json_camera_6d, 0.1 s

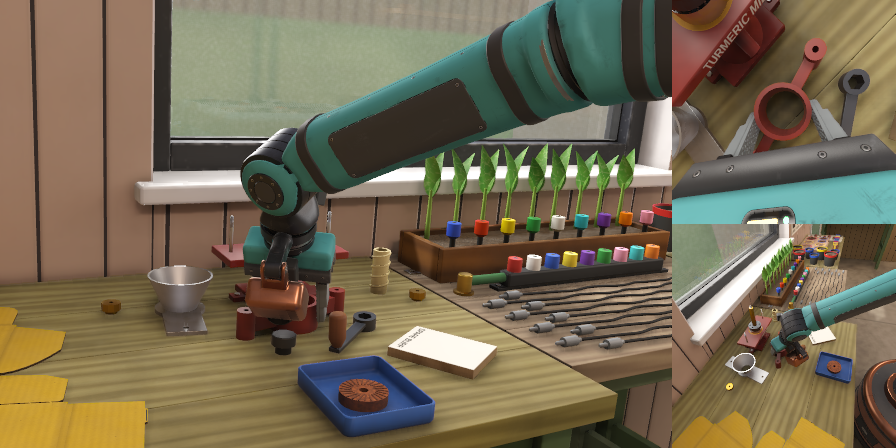R -59 114 1004, 0 78 63, 99 9 -11, 68. Camera 372, 7 -97 -23
{"arm": {"position": [-0.059, 0.114, 1.004], "rotation": [0.147, -0.620, 0.771, 0.989, 0.094, -0.113], "gripper": 0.068}}

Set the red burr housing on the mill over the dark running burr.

{"arm": {"position": [-0.058, 0.098, 1.000], "rotation": [0.146, -0.620, 0.771, 0.989, 0.092, -0.113], "gripper": 0.058}}
